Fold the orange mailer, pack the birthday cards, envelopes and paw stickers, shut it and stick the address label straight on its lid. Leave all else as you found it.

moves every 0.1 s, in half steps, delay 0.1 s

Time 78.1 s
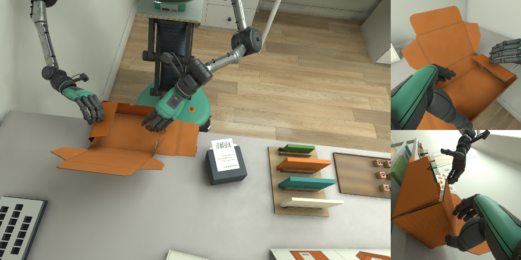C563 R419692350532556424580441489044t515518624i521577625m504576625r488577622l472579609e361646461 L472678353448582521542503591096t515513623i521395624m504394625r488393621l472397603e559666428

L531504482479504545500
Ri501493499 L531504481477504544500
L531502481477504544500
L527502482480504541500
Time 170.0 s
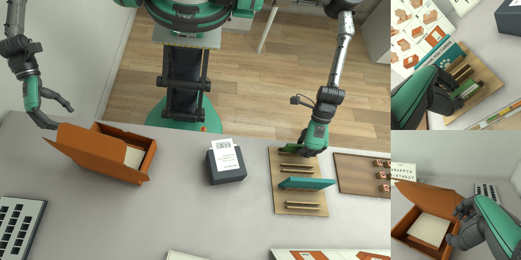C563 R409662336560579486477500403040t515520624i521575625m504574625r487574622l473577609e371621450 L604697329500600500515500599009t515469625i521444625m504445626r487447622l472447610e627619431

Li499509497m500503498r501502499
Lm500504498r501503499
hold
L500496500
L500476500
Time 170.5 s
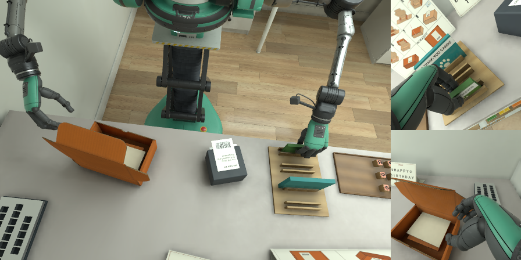C563 R409662336560579486477500403040t515520624i521575625m504574625r487574622l473577609e371621450 L604697329500600500515500599008t515467624i521444626m503445625r487447622l473448610e627619431

L500452500
L500426500
L500410502e503490521
L500404502
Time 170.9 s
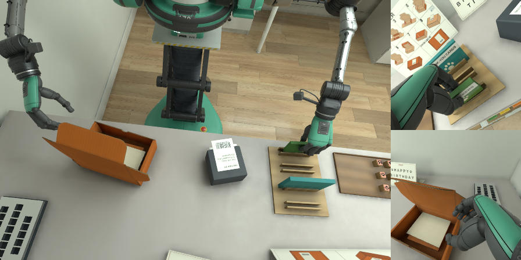C563 R409662336560579486477500403040t515520624i521575625m504574625r487574622l473577609e371621450 L604689329500600500514500599007t515467624i521444626m503445625r487447622l473448610e627617433

L498406500
L488416499
L472426497500502500500
L444448495498504500500
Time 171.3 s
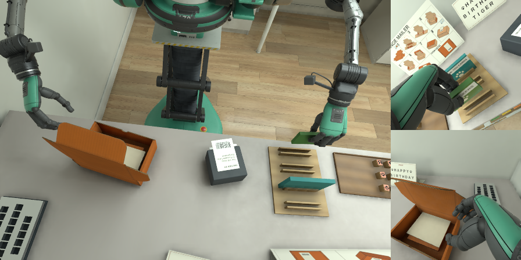C563 R409662336560579486477500403040t515520624i521575625m504574625r487574622l473577609e371621450 L604672330500600500514500599007t515467625i520444626m503445625r487447622l473448610e628615436

L420468491496504501500
L396486488496506501500
L384496487496506501500
L378502487496508501500i500510496m501502499
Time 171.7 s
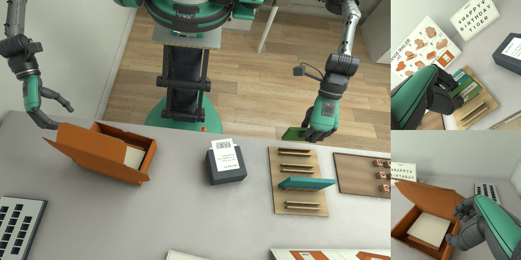C563 R409662336560579486477500403040t515520624i521575625m504574625r487574622l473577609e371621450 L589662328500600497517503598007t515467625i520444626m503445625r487447622l473448610e627617431

L378502487494508501500
L377500489494508501500
L375500489493506503500
L376500487493506503500e464530417
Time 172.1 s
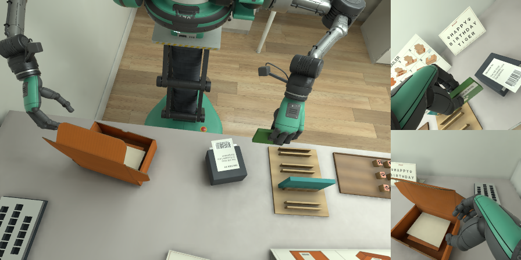C563 R409662336560579486477500403040t515520624i521575625m504574625r487574622l473577609e371621450 L563662325499600494523506597007t515467625i521444625m504445625r487447622l473448610e624623418

L378502487494508501500
L378502487496508501500
L377502489496508501500
L378500487493508503500
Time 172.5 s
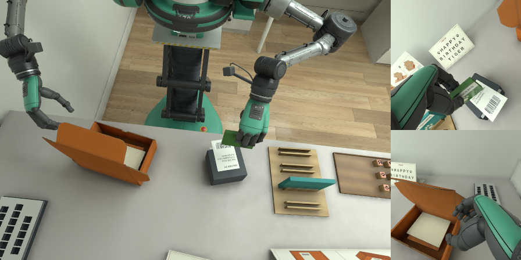C563 R409662336560579486477500403040t515520624i521575625m504574625r487574622l473577609e371621450 L541663323498600490527510596007t515467625i521444625m504445625r487447622l473448610e616630400

L377500489493508503500e422518422
L377502489494506501500
L377502489494506501500
L377504491491506502500
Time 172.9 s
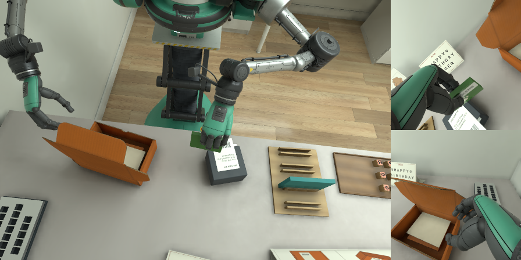C563 R409662336560579486477500403040t515520624i521575625m504574625r487574622l473577609e371622450 L516663321496599487532513594007t515467625i521444625m504445625r487447622l473448610e600635384

L377506498491506504500
L381514509487504503500e412514463
L383520517483502504500e414516471
L383526524480502506500e412522479
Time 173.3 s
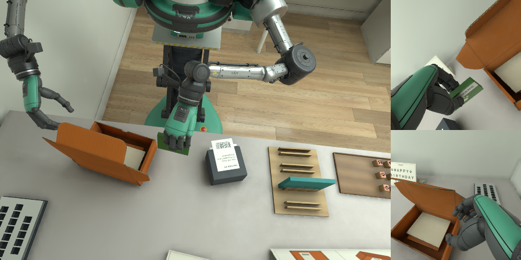C563 R409662336560579486477500403040t515520624i521575625m504574625r487574622l473577609e371622450 L487665320494598481535520591007t515467625i521444625m504445625r487447622l473448610e581638374

L382530530480502508500e409528487
L383532532478500507500e405526492
L383532532478500507500e400524499
L383532532478500507500e398524507
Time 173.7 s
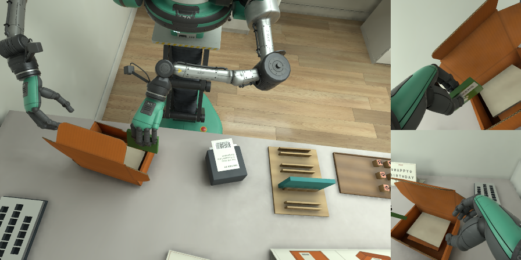C563 R409662336560579486477500403040t515520624i521575625m504574625r487574622l473577609e371621450 L463670325490594467535534587007t515467625i521444625m504445625r487447622l473448610e562643370

L390530529478500507500e400522513
L429518520
L473508508t500485495m500501500
hold
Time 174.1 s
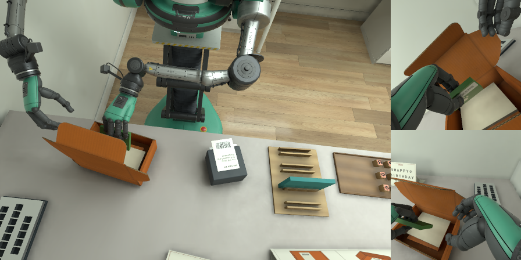C563 R409662336560579486477500403040t515520624i521575625m504574625r487574622l473577609e371622450 L442675330487588455533547582007t515467625i521444625m504445625r487447622l473448610e544647372

hold
hold
hold
L497532487487500503500
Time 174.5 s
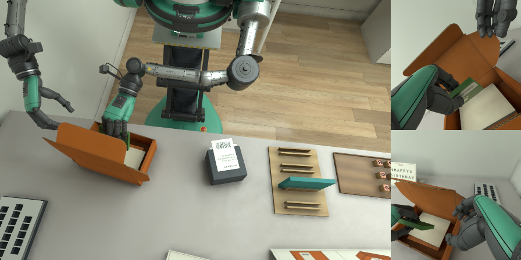C563 R410662336560579486477500403040t515520624i521575625m504574625r487574622l473577609e371621450 L442675330487588455533547582008t515467624i521444625m504444626r487447622l473448610e544647372

L496564474473500508500
L495584470467500511500e493538519
L496578472467502509500
L498562483478502505500
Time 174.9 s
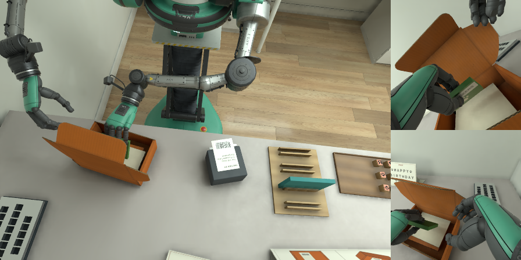C563 R409662336560579486477500403040t515520624i521575625m504574625r487574622l473577609e371621450 L441685326483580443531559574008t515466624i521444625m504444626r487447622l473448610e543652375

L499544494
L500522500
hold
hold
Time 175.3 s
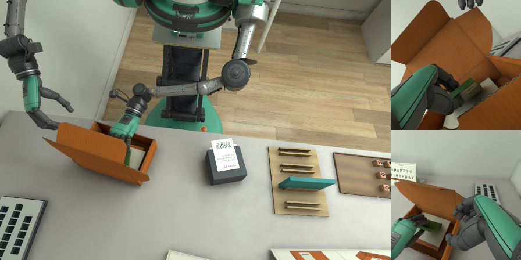C563 R409662336560579486477500403040t515520624i521575625m504574625r487574622l473577609e371621450 L440695323481574436530567568008t515467624i521444625m504444626r487447622l473448610e541656377

hold
Lt500489497i499508498
Lt500496499i500503499m500501500r500501500
Lt500501500i500499500m500499500r500499500
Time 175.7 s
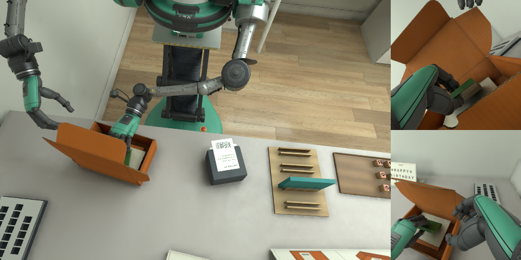C563 R409662336560579486477500403040t515520624i521575625m504574625r487574622l473577609e371621450 L440695323481574436530567568008t515467625i521444625m504444626r487447622l473448610e541656377

Lt500501500i500498500m500498500r500498500l500498500
Lt500501500i500498500m500497500r500497500l500497500
Lt500501500i500497500m500497500r500497500l500496500
Lt500505500i500494500m500493500r500493500l501494500
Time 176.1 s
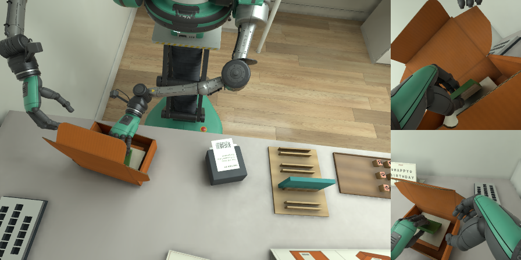C563 R409662336560579486477500403040t515520624i521575625m504574625r487574622l473577609e371621450 L440695323481574436530567568012t515469625i521442626m504443626r487446622l473446610e541656377

Lt500509499i500489500m500488500r501490499l500488500
Lt500513500i500485500m500486500r500486500l498481500
Lt500510500i500488500m500488500l499484500
Lt500506500r500489500l500488499
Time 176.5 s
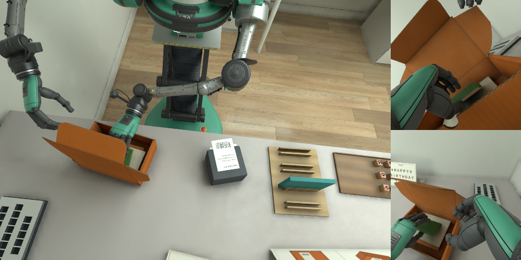C563 R409662336560579486477500403040t515520624i521575625m504574625r487574622l473577609e371621450 L440695323481574436530567568032t515478625i521431626m504431626r488435621l473433610e541656377

Lr500493500
Lr500495500
Ll500499500
L500500500502498500500
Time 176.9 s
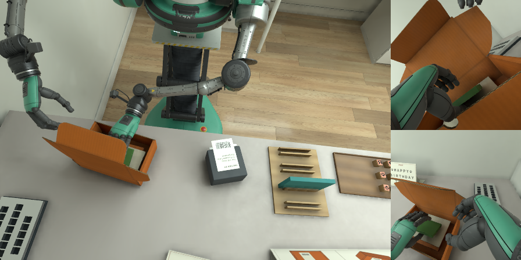C563 R409662336560579486477500403040t515520624i521575625m504574625r487574622l473577609e371621450 L440695323481574436530567568045t515484625i521424626m504424626r488424622l473422609e541656377

L499500496517496498500
L497500493532494493500
L498500491541494491500e486480490
L497502493543494492500e481478491
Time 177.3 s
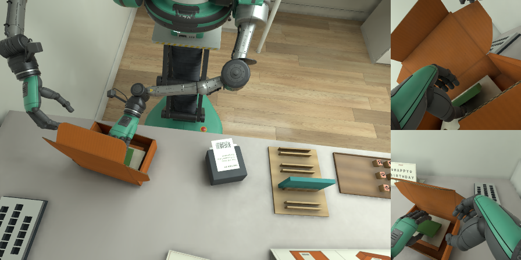C563 R409662336560579486477500403040t515520624i521575625m504574625r487574622l473577609e371621450 L440696323484581444529558576045t515484625i521424626m504424626r488423622l473421609e540656377

L496500491543492492500
L497502495543492492500
L505506515548496489500e480470491
L511504533548498487500e487462487
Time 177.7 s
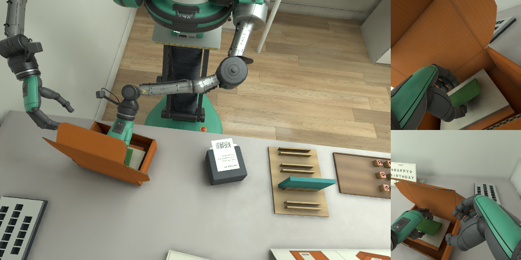C563 R409662336560579486477500403040t515520624i521575625m504574625r487574622l473577609e371621450 L440697322491595470528531591045t515484625i521424626m504424626r488423622l473421609e536652376

L508476529535500490500e494450480
L505446515517500496500t500499500e501448480
L510430502507500497500e511442478
L518430500504502499500e521446480
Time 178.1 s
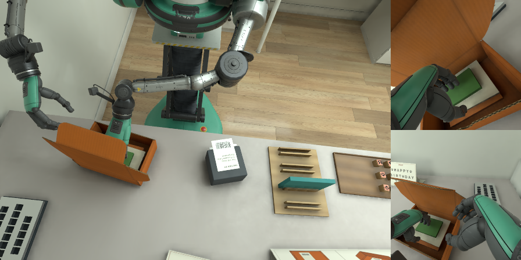C563 R409662336560579486477500403040t515520624i521575625m504574625r487574622l473577609e371622450 L442693328498600494529506596045t515484625i521424626m504424626r488423622l473421609e535643373

L537440499504504499500t500499500e540462481
L556446497504506499500e558474481
L573454497505506497500
L579454494504508499500
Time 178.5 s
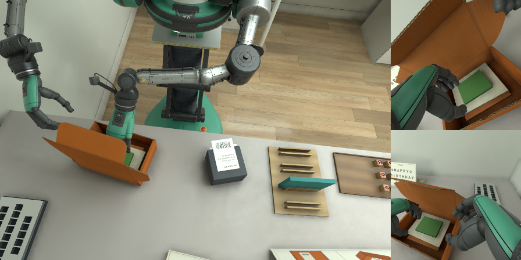C563 R409662336560579486477500403040t515520624i521575625m504574625r487574622l473577609e371621450 L449681328499600497531503595044t515483625i521424626m504424626r488423622l473421609e542634369

L582458493505508503500
L580462490506506508500
L577470487507502514500
L574476483509500521500
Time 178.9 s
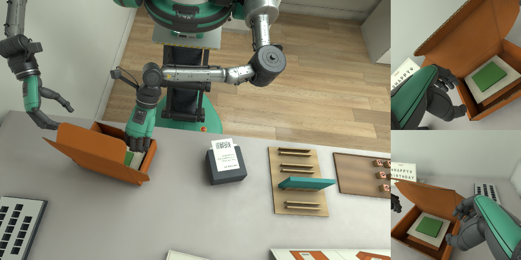C563 R409662336560579486477500403040t515520624i521575625m504574625r487574622l473577609e371622450 L465672326497600500535501593044t515483625i521424626m504424626r488423622l473421609e560632368

L571480478512498529500
L570482475513496534500
L570486475513494534500
L567486477513494534500
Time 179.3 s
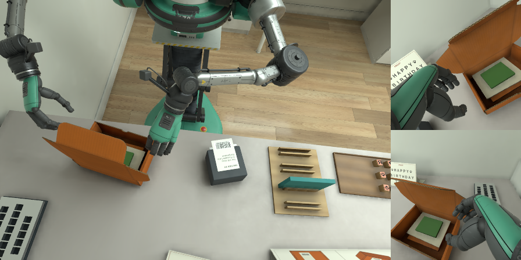C563 R409662336560579486477500403040t515520624i521575625m504574625r487574622l473577609e371622450 L477668323481598506535501594044t515483625i521424626m504424626r488423622l473421609e578636372

L565486476512496536500
L567484477512496536500
L568486475512496536500
L563486478511496533500
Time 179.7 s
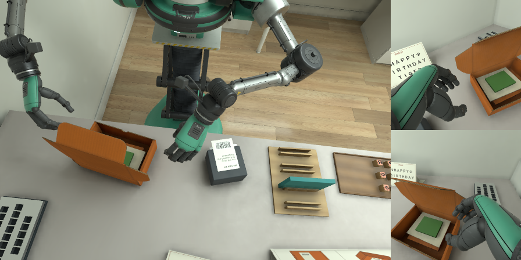C563 R409662336560579486477500403040t515520624i521575625m504574625r487574622l473577609e371622450 L490665318457589513531501595044t515483625i521424626m504424626r488423622l473421609e592640380

L541492485507496522500
hold
L500500500502500500500
hold
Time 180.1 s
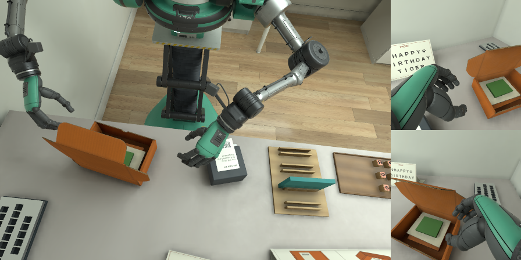C563 R410662336560579486477500403040t515520624i521575625m504574625r487574622l473577609e371622450 L500662314440579517528501596044t515483625i521424626m504424626r488423622l473421609e599642385

hold
hold
hold
hold
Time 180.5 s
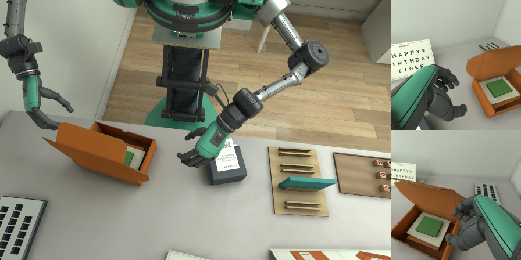C563 R409662336560579486477500403040t515520624i521575625m504574625r487574622l473577609e371622450 L500662315441579517528500596044t515483625i521424626m504424626r488423622l473421609e598642385

L500502502
hold
hold
hold
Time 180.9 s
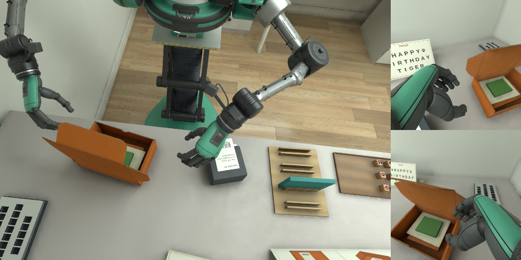C563 R409662336560579486477500403040t515520624i521575625m504574625r487574622l473577609e371622450 L500662315441579517528500596044t515483625i521424626m504424626r488423622l473421609e599642385

R468502472496504489500t500503500i500498500m500498500r500497500l500497500 L472500471503500507500t500497500i500503500m500503500r500503500l500503500
R435504444495508478500t500505500i500496500m500495500r500495500l500494500 L444500441505502515500t500495500i500506500m500506500r500505500l500506500
R413508424492510471500t500505500r500495500 L428500423506502520500t500495500r500505500
R419508427492510473500i500496500 L428502421506500520500t500495500i500505500m500505500r500505500l500505500
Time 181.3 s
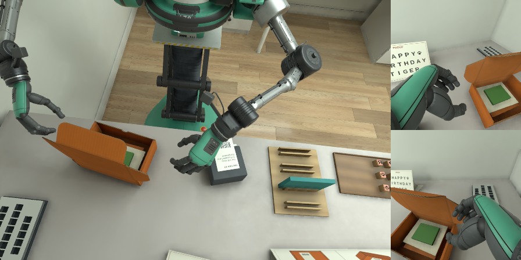C563 R404662331565574483475500403035t515522624i521573625m504572625r487572622l473574609e371620447 L494662310437575519529500596039t515480625i521427626m504427626r488426622l473424609e592644382

R449504453494508484500t500503499i500499500 L430500424506500520500t500498500i500502500m500501500
R481498483t501511498i500496500m500498500 L434498433504500517500t500493499i500504499m500502499
Rt502518496i500493499m500495499 L458498459502500511500t500499500i500501500m500501500
Rt501516496i500492498 L483498484t500499500
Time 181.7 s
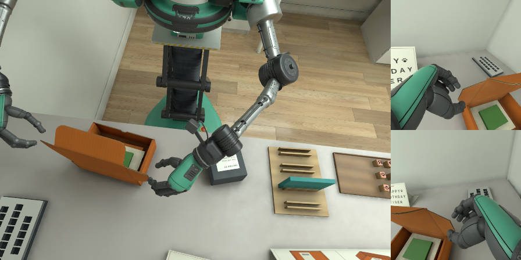C563 R393663320573565477471500404022t516531623i521568625m504568625r488569622l473571609e372618438 L478662293428565523530499595027t515474624i521433625m504431625r488431622l472429609e573645373

Rt499491502i500502501m500501501 Li500499500
Rm500503501 L500498500500498502500
hold
Ri500502500
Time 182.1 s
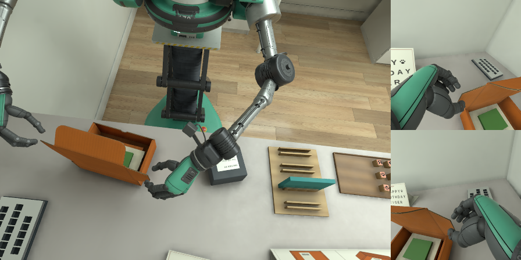C563 R393663320573565477470500405024t515528624i521567626m504568625r488569622l473571609e372618438 L478662292427564523529500596028t515474624i521432625m504432626r488431622l472429609e570645373

R502500499t500503500i500496500m500497500r500497500l500497500 L498502501t500497500i500502500m500503500r500503500l500503500
R516512492500498498500t500506500i500494500m500495500r500495500l500495500 L485514505500498500500t500495500i500504500m500506500r500505500l500505500
R531526481500496498500m500495500r500495500l500495500 L467526509500496500500t500495500i500504500r500505500l500505500e490504500
R541536475500494500500t500505500i500494500m500495500r500495500l500495500 L458534511500496500500t500495500i500504500m500506500r500506500l500505500
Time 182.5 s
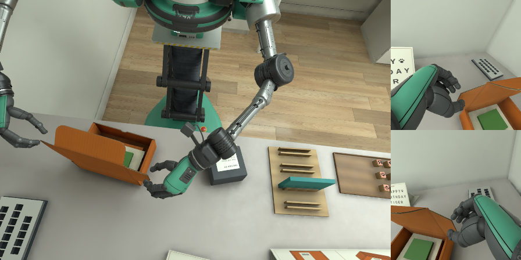C563 R395664319573564478471500404019t515530624i521564626m504564625r488565622l472567609e372618437 L476664293426564522529500596021t515471624i521435625m504436626r488435622l472433609e570646373

R537534474t500504500i500494500m500495500r500495500l500495500 L461532509500496500500t500496500i500504500m500506500r500506500l500505500
R525522483500498500500t500504500i500494500m500495500r500495500l500495500 L476522507t500496500i500504500m500506500r500506500l500505500
Rt500504500i500493500m500495500r500495500l500495500 Lt500496500i500504500m500506500r500506500l500505500
Rt500505500i500493500m500495500r500495500l500495500 Lt499495500i500504500m500506500r500506500l500505500
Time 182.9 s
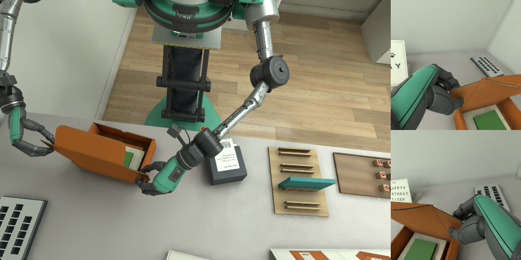C563 R401670315574564480474500404008t515535624i521557626m504558625r488559622l472561609e373619430 L469669294426564521527500596010t516466625i521439625m504443626r488442622l472439609e567647373

Rt500505500m500495500r500495500l500495500 Lt499495500i500505500m500506500r500506500l500505500
Rt500505500i500498499m500495500r500495500l500495500 Lt500495500i500505500r500505500l500505500
R501500502502502500500t500504498i500494498m500500499r500492500l500492500 L502500500500496498500t500500499i500505500m500501499l500504500
R503500507502514500500t501508497i499493498m500500499e495504521 L503502513500482498500t500500499i500505500r500501499
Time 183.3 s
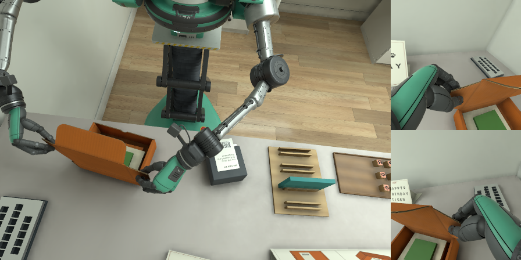C563 R401670315574564479473500404000t515537625i521553626m504552626r487553622l472555609e373619430 L469669294426564520526500596002t515463625i521445625m504448626r487448622l472445609e567647373

R507500512500528500500t501513495i499492497m500499499 L504502526500470500500t500493498i500501499m500503498r500502499l500505500
R509500514500532500500m500499499 L501502531500470500500t501488498i499502499m500504499
R513498515500526500500r501497498 L498498524500474500500t501485496i499503498m500505498
R514498511500524500500t501512496r501496498 L494500517500476500500i499505498m500506498r501504498
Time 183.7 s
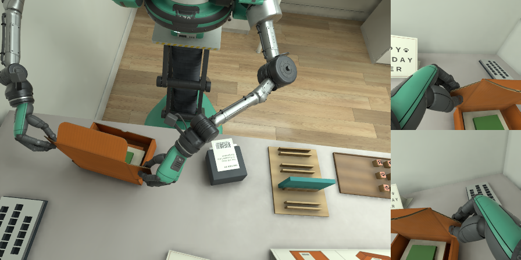C563 R402670317569565467457500410000t515538624i521552626m504552624r487550623l472549609e372619436 L470669298424565507509500600000t515462625i521447625m504447626r487447622l472450609e573648375

R518500512500522498500 L492500517500476500500i500505498r501505498
R520498513500522498500 L490500518500476500500m501507497
R522500511500522498500 L487500520501476502500i500504498r501504498e490516506
R524500510500524500500 L483500521501474502500e483516504
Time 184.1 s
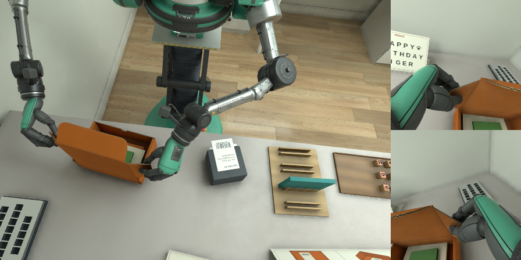C563 R404670319563565457443501418000t515539624i521553626m504553624r487548622l472549609e371618441 L470669301424565493492501600000t515461625i521447625m504448626r487448622l472451609e575651376

R529500509500530500500 L478500524500470500500
R531500507500536500500t502510496r500499500 L474500525500464500500i500506498r500501500
R534500504500538500500 L470500524500462502500
R537500501500538500500 L468502521501460502500i500505498m500505498
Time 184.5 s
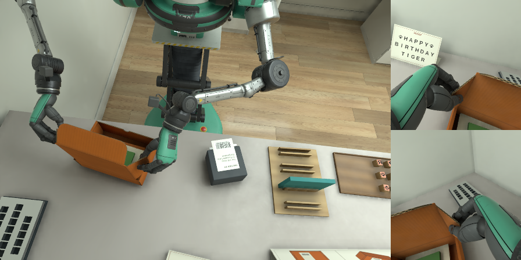C563 R407670321551565443425500434000t516539624i521555627m504553624r488547621l472549609e371619442 L467669304428565476469501595000t516461625i521445625m504449626r488451621l472451609e571655377

R538500497500538500500t500509497i499488496e510496449 L464502520501462502500
R538500495500536498500e510492441 L463502518502464500500
R539502493500534498500 L461502515502466500500t498489497
R540502489500532500500t498507497m500498499 L460502513501468502500
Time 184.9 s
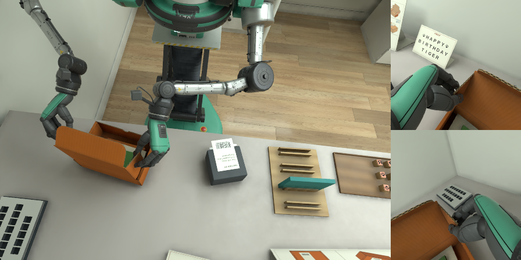C563 R411669321533564431409500457001t517540624i520558628m504554624r488547621l472549609e372618434 L464668306438565456443501582000t518460624i521442626m504447626r488451621l472451609e559659378

R538504486500530500500e527498420 L458504511501470502500t496490497
R534504486502524499500t498509497m500498499e524506436 L461504507501476502500t498489495i500510497m501508497
R525504490502512499500
L478502507501500502500
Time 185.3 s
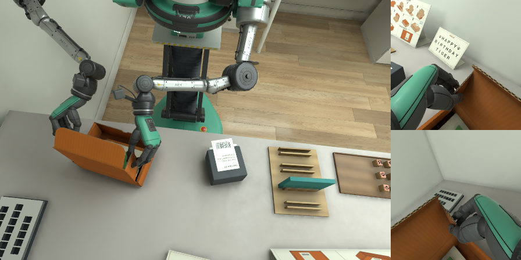C563 R415669319515564425402499479004t518540623i520562628m503556625r488547621l472549609e376618421 L460669306449564443426501567002t518458624i521439626m504444628r488451621l472451609e545658378

R515504495 L482502506501506502500
hold
hold
Rt498508497m501494498
R506502499500488498500t499505499i500488497m501497499 L490502506501512502500t498495498i500508498m500506497
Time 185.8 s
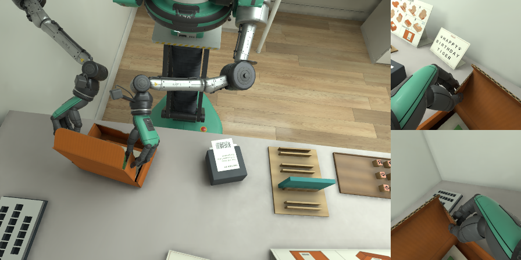C563 R415669319514564424402499481004t518541623i520563628m503557626r488547622l472549609e377618419 L460669306450564442425501566002t519458623i521439627m504443628r488451621l472451609e543658378

R490500508500476498500t500501500i500498500m500499500 L509500506501524502500t500499500i500501500m500501500
R475496517500466498500t500499500i500501500m500501500r500501500l500501500 L527494506503534503500t500501500i500499500m500499500r500499500l500499500e578506494
R470488524502466499500t500499500m500502500r500502500l500502500 L535488506502534500500t500502500i500499500m500498500r500498500l500498500
R467480525502472500500t500498500i499503500m500503500r500502500l500503500 L540480503502530500500t500503500i500498500m500498500r500497500l500497500
